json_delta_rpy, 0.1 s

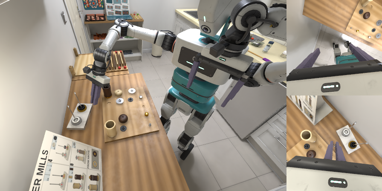R 593 -318 161, 43 6 -90, 14 -99 0, 11. L 346 140 382, 0 0 -100, 0 -100 0, 128. Base. Camera 774 202 719, -53 -46 -71, -69 73 4

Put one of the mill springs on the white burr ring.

{"right": {"position": {"x": 18.9, "y": -10.8, "z": 8.3}, "rotation": {"roll": 0.0, "pitch": 0.2, "yaw": -5.5}, "grip": 0.00}}
